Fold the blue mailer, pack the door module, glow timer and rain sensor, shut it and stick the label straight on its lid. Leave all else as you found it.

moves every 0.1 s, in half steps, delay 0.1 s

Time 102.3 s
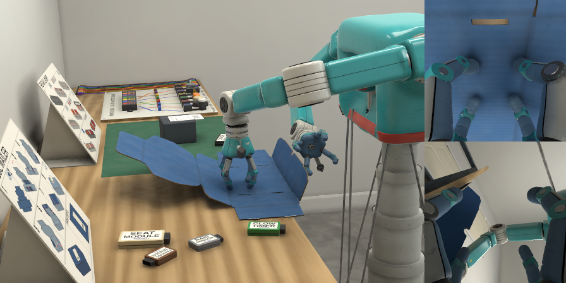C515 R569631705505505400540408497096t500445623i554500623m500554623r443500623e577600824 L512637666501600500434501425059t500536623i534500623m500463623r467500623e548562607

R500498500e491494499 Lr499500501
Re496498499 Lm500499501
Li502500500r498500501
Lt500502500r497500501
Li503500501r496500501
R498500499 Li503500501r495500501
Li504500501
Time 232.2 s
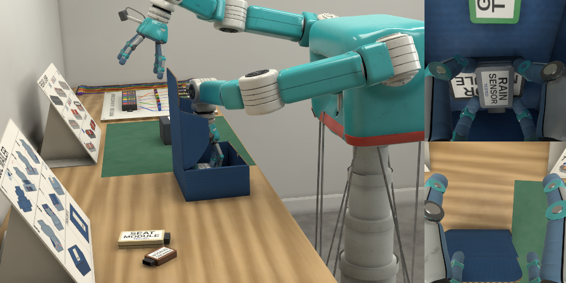C515 R450558686459591492550530581126t500427623i573500623m500573623r428500623e512533746 L489632688495600499443497418056t500536623i536500622m500466623r462500623e525568624

L506462499t500520500i521500500m500478500r482500500
L507424497t500524500i525500500m500474500r477500500
L516406491t500517500i517500500m500481500r484500500
L527406485
L551424467m500497500
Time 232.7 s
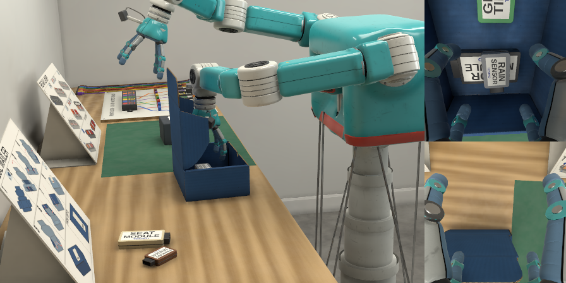C515 R450558686459591492550530581126t500427623i573500623m500573623r428500623e512533746 L491619687495600499443497418105t500560623i560500623m500441623r441500624e524562621

L579450447
L590472430
L588480419
L567488403
L543496382
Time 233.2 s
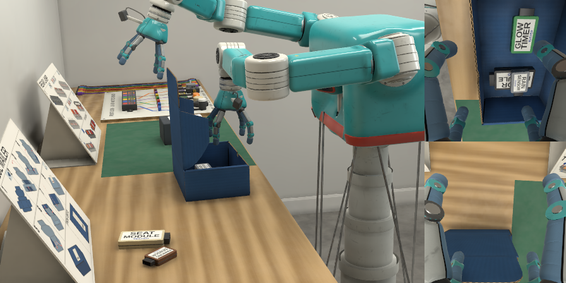C515 R450558686459591492550530581126t500427623i573500623m500573623r428500623e512533746 L509607671495600499443496418110t500562623i562500623m500438623r439500623e528556601

L529504370503506502500
L526506371510512507500
L525512384522530517500
L523520397535550526500
L521522408540556529500
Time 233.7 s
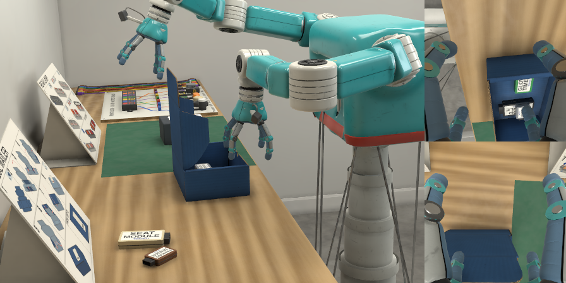C515 R450558686459591492550530581126t500427623i573500623m500573623r428500623e512533746 L518608640489599510434500425110t500562623i562500623m500438623r439500623e551556567

L518518423536552529500
L514514440531542526500
L506508466518524517500
hold
hold
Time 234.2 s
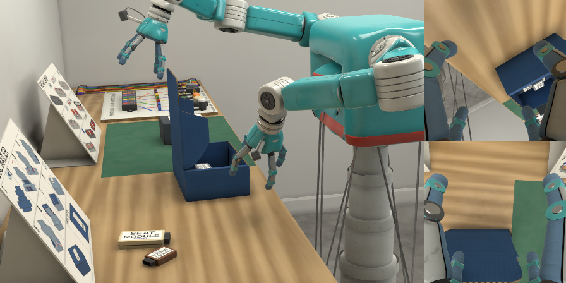C515 R450558686459591492550530581126t500427623i573500623m500573623r428500623e512533746 L522613622479587545410501457110t500562623i562500623m500438623r439500623e585552550

L500496500500502500500
hold
L502498501500500500500
L502498501
R504498498 L498500506
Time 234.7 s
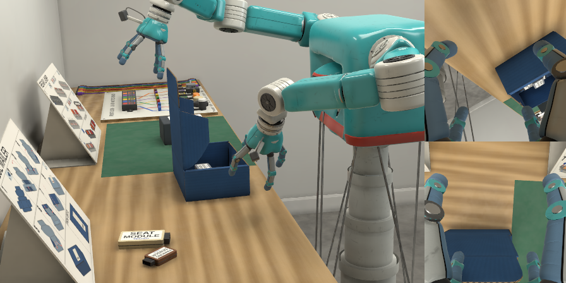C515 R450558686459591492550530581126t500427623i573500623m500573623r428500623e512533746 L521613622479586546409500458110t500562623i562500623m500438623r439500623e585553550

R511498483 L491510525
R519500467 L482524545
R524500456 L475532555500498500500e441546520
R527500453 L475536555e444546523
R531500453 L486534539e461536519
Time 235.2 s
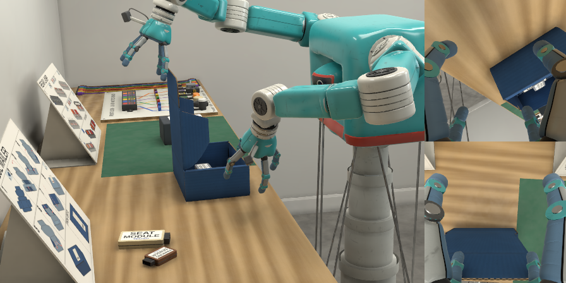C515 R454559678459591492550530581126t500427623i573500623m500573623r428500623e514533739 L517619632479587545410501457110t500562623i562500623m500438623r439500623e573562554

R539502459 L496530517
R557508476501500498500 L499524504
R572512497501500496500 L502518501
R580522513499500494500 L502510501
R581532516499500494500e480534544
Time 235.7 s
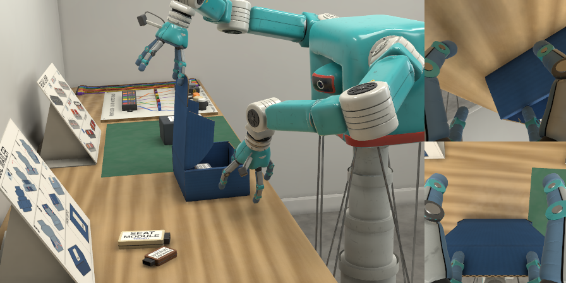C515 R465561672460591493551529581126t500427623i573500623m500573623r428500623e513534740 L515626636479586546410500457110t500562623i562500623m500438623r437500623e571566555

R569550512502500494500
R557566509503500492500 L501500498r503500501
R539580507502500494500m500501499 L506494487r504500501
R521586504500500493500 L505486474
R512590503500500493500 L495472458499502502500r505500501
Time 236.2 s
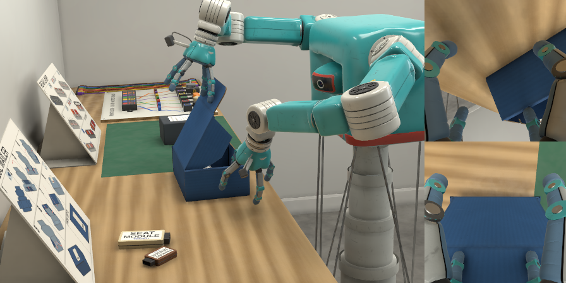C515 R482579675465593494552525582126t500427623i573500623m500571624r428500623e509547749 L516626634479586546410500457111t500562623i562500623m500438623r437500623e573565554

R511590502502500494500 L474462449498506506500r501500500
R522584503502498494500 L431462452497510512500r499500500
R537572506500500493500 L397464460497514515500
R557554509500500493500 L381466466499516516500
R572534512500500493500 L378468467498516518500
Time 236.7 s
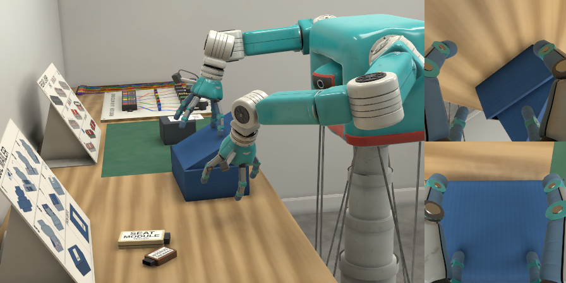C515 R487599676471595495553521582126t500427623i573500623m500572623r428500623e509558750 L502618623475585546407493464111t500562623i562500623m500438623r439500623e572561554

R575522514 L379470472498516518500
R569520515499500497500 L380476485499514516500
R563522513501500496500 L382494510498508511500
R560526511 L388510541
R549530509 L414518575
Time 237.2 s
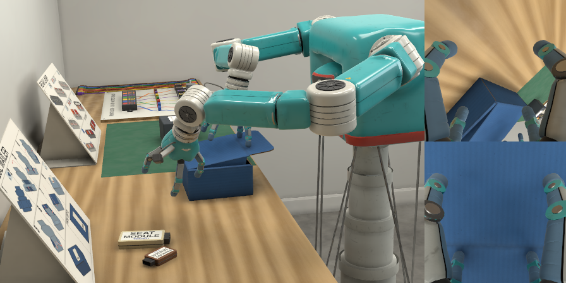C515 R507608679475597495554518582126t500427623i573500623m500572623r428500623e509565753 L465613620470582549405480476111t500562623i562500623m500438623r439500623e547568572

R536536507e506534502 L442520598
R518540502 L463518617
R501540498499500504500 L478516627
R489536498495500518500 L484514624
R486532500494500527500 L488514615
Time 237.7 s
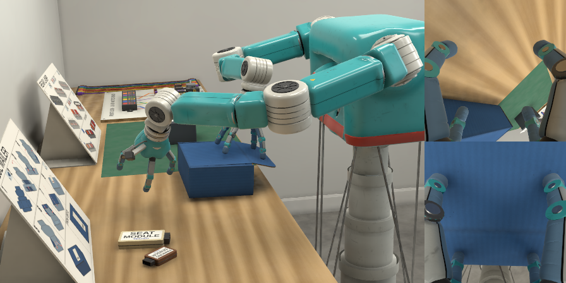C515 R512618680473596496554519582126t500427623i573500623m500574622r427500623e511571753 L453618649470582548405479476111t500562623i562500623m500438623r439500623e533570594

R493520500496500521500 L500512587
R508508503i499500500m500496502 L509506554
R527500506500500500500 L511502527
R542494509501500496500t500501500m500495502 L507498514
R549492509498500499500r501500500
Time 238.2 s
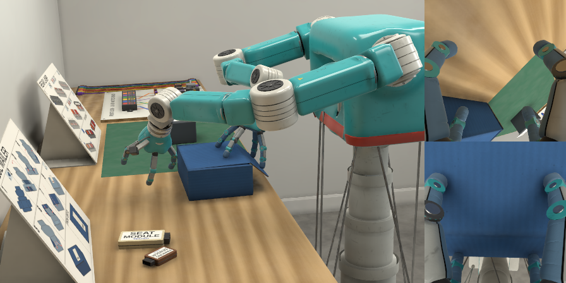C515 R514621681463593494551526582126t500427623i573500623m500574622r427500623e511572753 L453621666470582548405479476111t500562623i562500623m500438623r439500623e530571601

R548494508497500505500m500497501e499490490
R536500507495500518500m500498501e496470481
R522506503495500526500m500501500e497470476
R512504501498500518500e499486483
Re500494493
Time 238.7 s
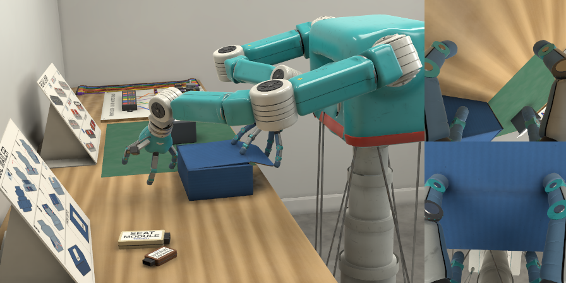C515 R523621682454589491548533581126t500428623i573500623m500570624r428500623e511569749 L453621667470582548405479476111t500562623i562500623m500438623r439500623e530571601

R502498501
hold
R500498500 L502498501
R489500498499504497500 L507500507502504501500
R481500497499506497500i498500500 L512500511502506501500
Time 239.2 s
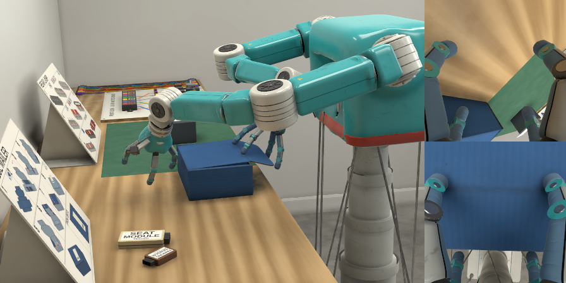C515 R523621682452587491548534581126t500428623i573500623m500572624r428500623e511568748 L453621667470582548405479476111t500562623i562500623m500438623r439500623e530571601

R477494494500506500500i498500501 L514500512499506502500
R479484496501504503500 L511500509499504502500
R482472498498502506500 L508498506
R482466498497502508500
R481464497498500506500i501500500
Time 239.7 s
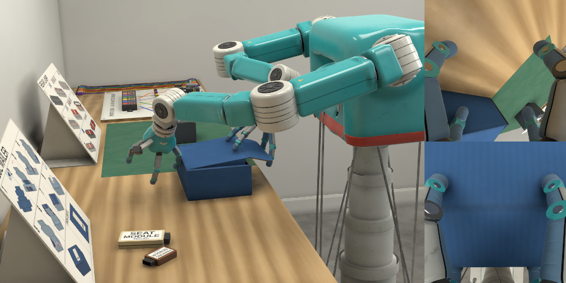C515 R518617681450586493550536579126t500428623i571500624m500572623r427500623e510566749 L456622669471582550405478480110t500562623i562500623m500438623r439500623e531572601

R478466497499500504500r501500501
R473470497
R469474496501500503500
R465478496r504500502 Lm500495498
R460484495500502500500r505500503 Lm500493498
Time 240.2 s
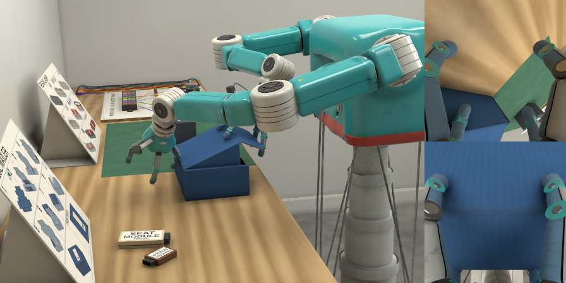C515 R512610680448585492549537579126t500428623i573500623m500574622r424500622e509561750 L455621669471582550405478480105t500562623i562500623m500443625r439500623e530572601

R458492494502502494500i499500500m500497501r506500503 Lm500491497
R456498494502502487500r507500503 Lm500490497
R455504496502502479500t500502501i496500501m500496501r508500503 Lm500488497
R457510495504500476500i494500502r509500503 L505500503m500487497
R465514496504500476500t500505502i492500503 Lm500486496
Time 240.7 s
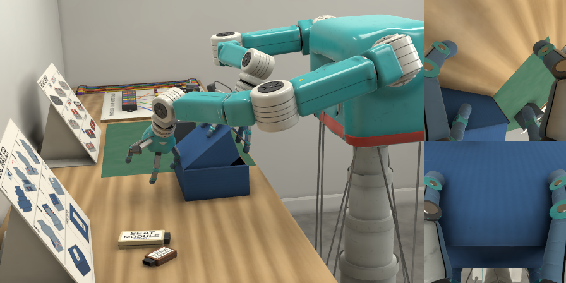C515 R502608679457590494553531579126t500424621i578500621m500572623r426500622e509559753 L455621669470582550405478480105t500562623i562500623m500444624r439500623e530572601

R472514498503502478500t500506503i490500504r508500503 Lm500487496
R486510500t500507503i490500504m500499501 Lm500487496
Rt500507503i489500504r506500502
R502504501i488500505m500501500
Rt500506503
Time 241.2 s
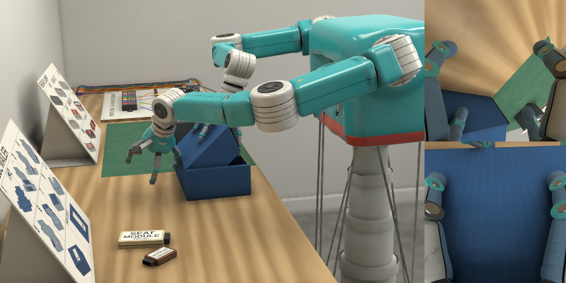C515 R497610678466594495555524580126t500426623i576500621m500571624r429500624e509560753 L455622669470582550405478480112t500562623i562500623m500437623r439500623e530572601

Rt500506503i488500505
Rt500503501i492500503m500496499r501500500 Lm500493497
R504504501500500493500t500501500i496500502m500489500r499500500 Lm500494497
R507502500m500489500 Lm500494498
R510500499t500503501i494500502m500500501r503500501 Lm500495498
R513500499501500496500t500508503i487500505m500501502r512500504 Lm500496499
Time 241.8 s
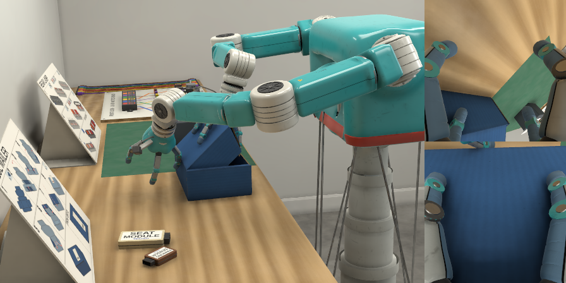C515 R497610678467594495555523580124t500426623i576500621m500563623r427500623e509559753 L455622669470582550405478480113t500562623i562500623m500435622r439500623e530572601

R513500499501498496500t500512504i481499506m500495503r518499505
R513502499t500513504i479499506m500487503r517499504 Lm500499500
R513502502i481499505m500487502r512499502 Lm500503501
R513504502t500510503i483499505m500492501r506499501 Lm500505502
R513504502t500510503i483499505m501497501r503499501 Lm500506502
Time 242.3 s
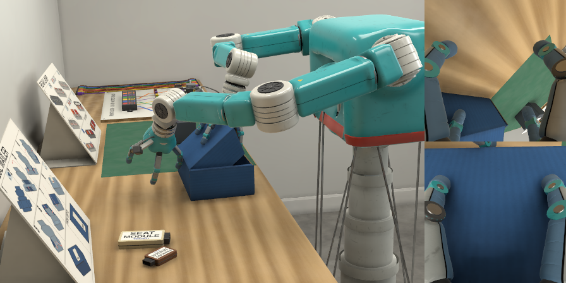C515 R499610678468595495555523581115t500430624i571500623m500558626r439500626e509559753 L456622669471582550405478480116t500562623i562500623m500433621r439500623e531572601

R513506502i483498504m501498500r502498500
R512508501i483498504m501498500r502498500
R512508501i483497504m502497500r503497500
R513510502t501510502i483497504m502497500r502497500
R513510502t501510503i483497505m502497501r502497501
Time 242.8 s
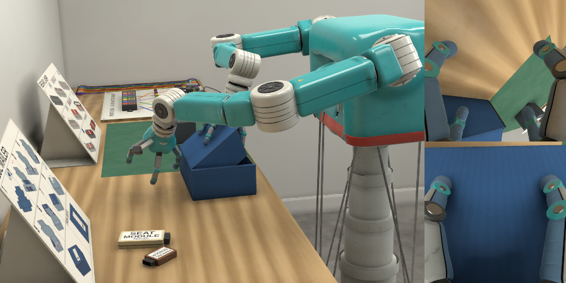C515 R501610679467594495555523580114t500431625i570500624m500558626r439500626e509560753 L456622669471582550405478480110t500562623i562500623m500438623r439500623e531572601

R513512502t501510503i483497505m503498501r502497501
R513512502t501510503i483496505m503497501r502496501
Rt501509502i485497503m503497500r502497500
Rt501504500i492497501m502500499r499497499
Rt500502500i492500501m500495500r505500501
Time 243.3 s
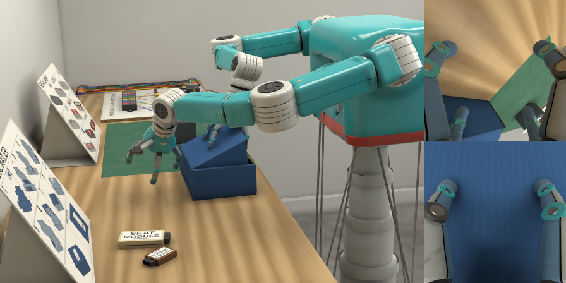C515 R502612679468595495555522580109t500436626i564500626m500559626r439500626e509561753 L456622669471582550405478480110t500562623i562500623m500438623r439500623e531572601

Rt500504500i489500501m500492500r508500501
Rt500507500i486500501m500489500r511500501
Rt500508500m500489500r511500500
Rt500508500i486500501m500490500r510500500
Rt500508499i486500500m500490499r509500499
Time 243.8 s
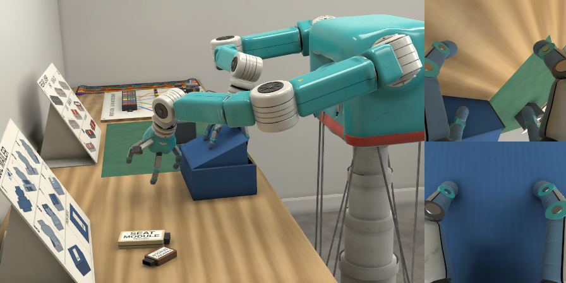C515 R503613679469595495555522581102t500439625i562500625m500554625r444500626e509561753 L456622669471582550405478480110t500562623i562500623m500438623r439500623e531572601

Rt500508500i485500500m500491499r509500499
Rt500508500i484500500m500491499r509500499
Rt500509500i483500500m500490499r509500499
Rt500509499r508500498
Rt500506499i488500500m500495499r504500499
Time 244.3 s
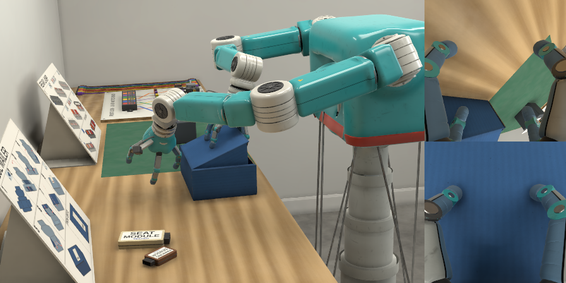C515 R503612679468595496555522581088t500445624i557500624m500547624r452500625e509561753 L456622669471582550405478480110t500562623i562500623m500438623r439500623e531572601

Rt500502499i492500500m500499499r500500499
Rt500500499i495500500m500502500r497500500
R507498500t500499500m500503500r497500500
R512496501499500494500t500497500i499500500m500506500r493500500
R517494504501500491500t500494500i503500500m500511499r490500499
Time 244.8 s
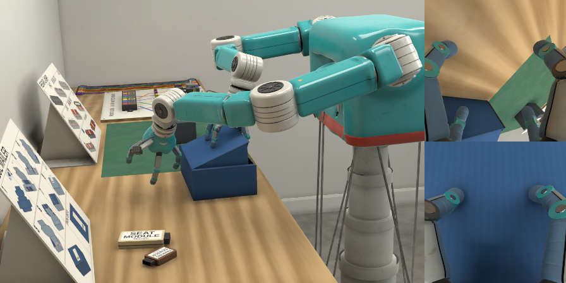C515 R503612679469595495555522581090t500446623i557500623m500549624r450500624e509561753 L456622669471582550405478480110t500562623i562500623m500438623r439500623e531572601

R521494504501502491500t500493500i504500500m500512499r489500499
R524494504501502491500t500495500i503500500m500510499r491500499
R524492504501500491500t500497500i501500500m500507499r494500499
R524492504501500491500m500503500
R521492504501500491500m500501500r500500499
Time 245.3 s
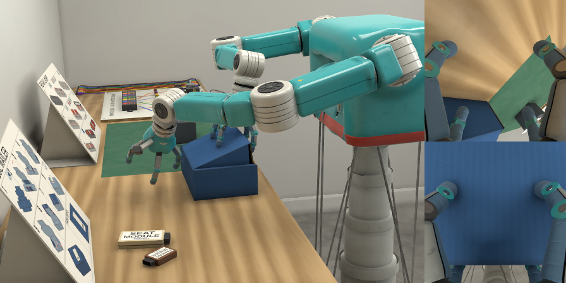C515 R509611680477597497557516581112t500437623i563500623m500563623r437500623e509562753 L456622669471582550405478480110t500562623i562500623m500438623r439500623e531572601

R521494504501500491500m500499500r501500500
R519496503500502493500i498500500m500498500
R521502502501502491500t500501500
R518512502503500485500i497500501
R513522502503500481500t500502500i496500501
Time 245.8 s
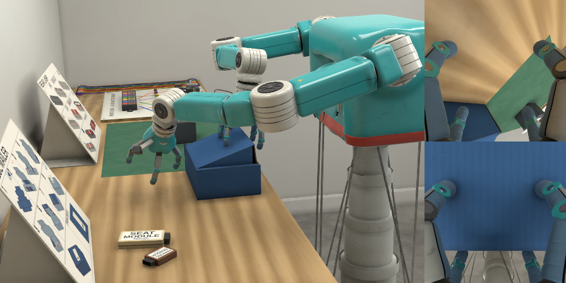C515 R514611681483599498558512580112t500437623i564500622m500562623r438500623e509562753 L456622669471582550405478480110t500562623i562500623m500438623r439500623e531572601

R509526501502500482500
R506526502501500484500i496500501
R504522501501500488500i495500501
R503516499501500491500
hold
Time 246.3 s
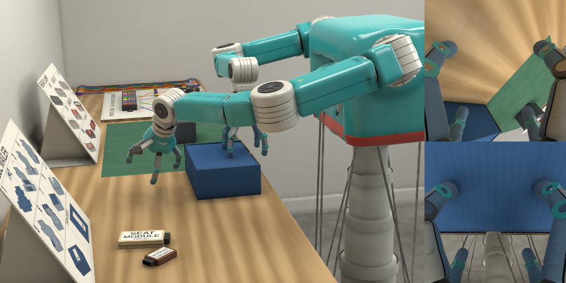C515 R516617681498600500559501581110t500439623i564500622m500562623r438500623e510568753 L456622669471582550405478480110t500562623i562500623m500438623r439500623e531572601

Ri493500502
hold
Ri492500502
R501498503t500507500i488500501m500492500r509500500 L497490498t500493500i492500500m500507500r507500500
R499480504t500512500i485500501m500488500r513500500 L489472491t500489500i487500500m500511500r511500500
R489462517499498502500i486500501m500488500r513500500 L492458480496504499500t500490500i487500500m500511500r511500500
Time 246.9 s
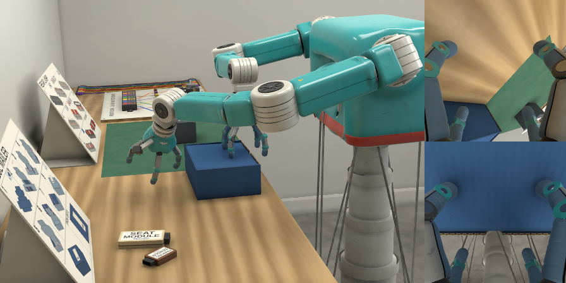C515 R516617681499600501559500581103t500442623i560500623m500558623r442500623e510567753 L455621669471582550405478480104t500559623i558500623m500441623r441500623e530571601

R468456544496494509500t500507500i488500500m500488500r513500500 L507454464487514498500t500493500i488500500m500511500r511500500
R449462572494490516500i488500500m500488500r513500500 L528460447479524496500t500495500i488500500m500512500r512500500
R434470595494488520500t500503500i488500500m500488500r512500500 L544470434470532494500t500496500i488500500m500512500r512500500
R428476604494486523500t500505500i488500500m500488500r512500500 L556478427464536493500t500494500i488500500m500512500r512500500
R428478604496486524500t500508500i488500500m500488500r512500500 L560478425462538492500t500493500i488500500m500512500r512500500
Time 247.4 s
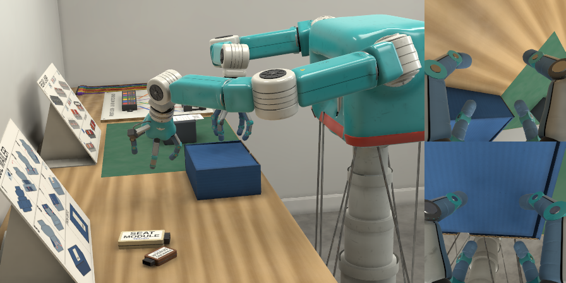C515 R505609695489599497553509584078t500451623i542500623m500542623r459500623e508561769 L460612657480589541402479499079t500549623i542500623m500457623r457500623e531563595

R442482586497488519500t500510500i495500500m500495500r505500500 L561478423461540491500t500491500i488500500m500512500r512500500
R464488553497494512500t500512500i495500500m500495500r505500500 L561480423461540491500t500488500i488500500m500513500r513500500
R484492523498498506500t500512500i496500500m500496500 L559482426464536493500t500488500i489500500m500513500r513500500
R496496507t500509498i484500495m500484495r516500495 L552484436468532493500t500487500i495500500m500506500r506500500
Rt500501500i498500500m500498500r501500500 L539486452476524493500t500487500i495500500m500506500r506500500
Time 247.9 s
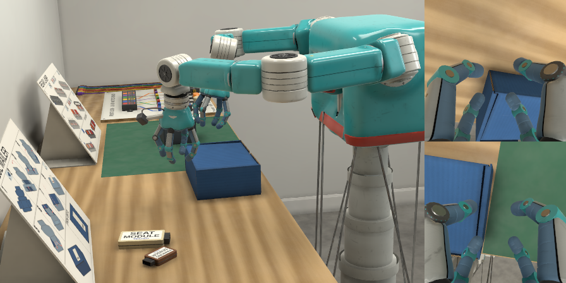C515 R492605714475597492544519588050t500467623i531500623m500531623r469500623e512558790 L477607634497600508409494541044t500533623i524500623m500475624r475500624e536552584

Rt500505499i492500498m500493498r507500498 L519492479488512497500t500497499i496500499m500505498r505500498
Rt500515495i483500493m500483493r517500493 L505496496t500495498i488500497m500512496r512500496
Rt500501500i501500500m500500501r499500500 Lt500498499i499500499m500502499r502500499
Rt500497502i508500503m500508503r492500503 Lt500492498i494500497m500507497r507500497
Ri514500505 Lt500489497i490500495m500511495r510500495 B498500496
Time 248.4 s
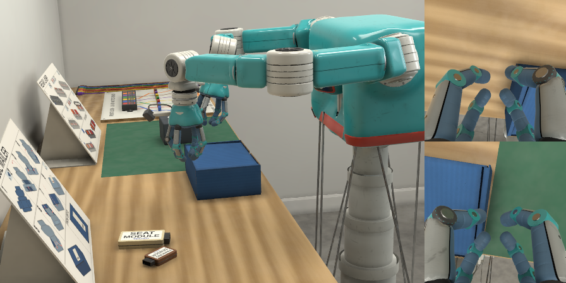C515 R492605714475597492544518588024t500478620i516500618m500516619r484500618e512558790 L481606629500600500413500549026t500524622i516500622m500484621r484500621e537551583

Lt500500501i503500502m500497502r496500502 B492500483
Lt500499500i499500500m500501500r501500500 B484500465
R508494503 L507494504t500505503i509500504m500490504r490500504 B479500454
B479498454
R500498500 Lt500502501 B485496463
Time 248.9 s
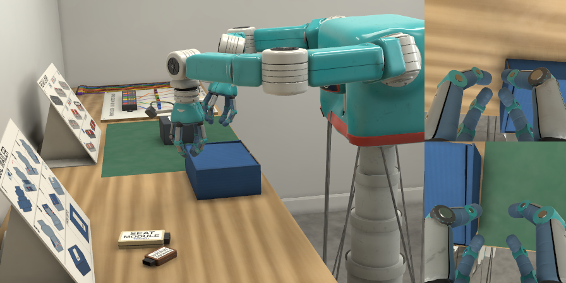C515 R500605721475597494551519584045t500471623i529500623m500529623r471500623e525558796 L482606638500600500417500555020t500519622i515500621m500486621r485500621e535551588

hold
hold
R498500499 L499498497
hold
L506494499
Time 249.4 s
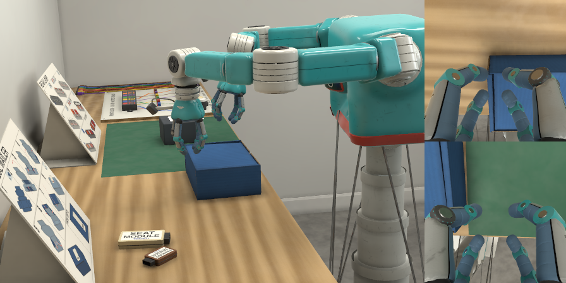C515 R504605728475597495556518581045t500471623i530500623m500529623r471500623e536558801 L482607646500600500420500560028t500521623i520500623m500480623r479500623e531551593

hold
R498498499
hold
hold
hold
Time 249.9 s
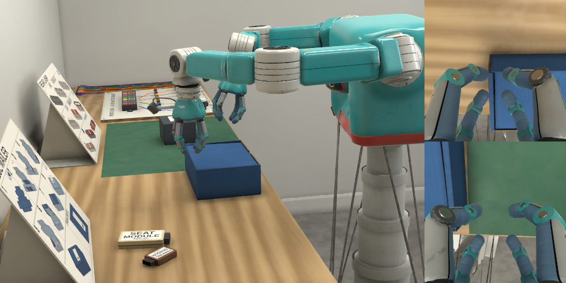C515 R505605728475597496556518581045t500471623i530500623m500529623r471500623e536558801 L482606646500600500420500560028t500521623i520500623m500480623r479500623e532551593

R500500543499500509500 B500500500
R500504589496500517500
R503504625496498521500
R501506635496498524500
R500506637497498527500
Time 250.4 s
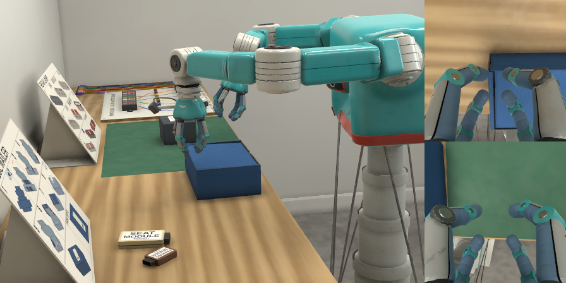C515 R505606748463593493553527581045t500471623i530500623m500529623r471500623e553557823 L483606646500600500420500560028t500521623i520500623m500480623r479500623e532551593

R500506637497498527500
R500506637497500527500
R500510633496500528500e629452555
R499514624493498532500e615448533
R497518616493498532500
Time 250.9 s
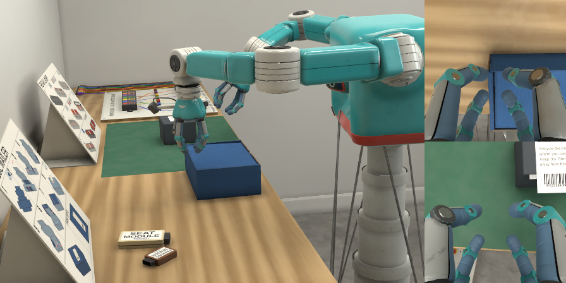C515 R504609781443581490544541580045t500471623i530500623m500529623r471500623e581550840 L482606646500600500420500560028t500521623i520500623m500480623r479500623e532551593

R494520602494498530500
R487522580495498526500
R478528543496498517500
R471530512
R478516497
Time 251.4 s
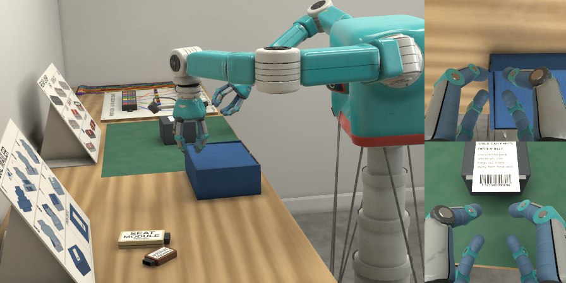C515 R500615805426565485531554578045t500471623i530500623m500529623r471500623e596545843 L482606646500600500420500560028t500521623i520500623m500480623r479500623e532551592

R492502497
hold
hold
R482502498t500505500i495500500m500495500r505500500
R465506496
